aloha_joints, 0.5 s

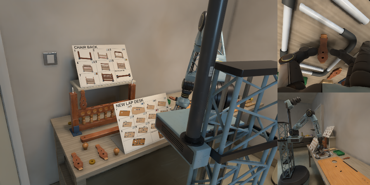R joints 32 46 7 120 6 14 -158, 558 -210 779, 4 10 -99, -59 81 5, 36, tips 0 -31 158, 30 121 160, 0 28 160, -30 123 159. Torso joints 534. Base. Camera -519 640 1469, 85 -38 -35, -39 -92 6
[0.550, 0.803, 0.114, 2.101, 0.098, 0.247, -2.761, 0.24, 0.000, -0.031, 0.158, 0.030, 0.121, 0.160, 0.000, 0.028, 0.160, -0.030, 0.123, 0.159, 0.534, 0.000, 0.000, 0.000]

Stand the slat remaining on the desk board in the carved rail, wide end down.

[0.891, 0.845, 0.378, 2.170, 0.092, 0.111, -2.928, 0.24, 0.000, -0.032, 0.158, 0.030, 0.126, 0.156, 0.000, 0.029, 0.159, -0.030, 0.126, 0.156, 0.534, 0.000, 0.000, 0.000]
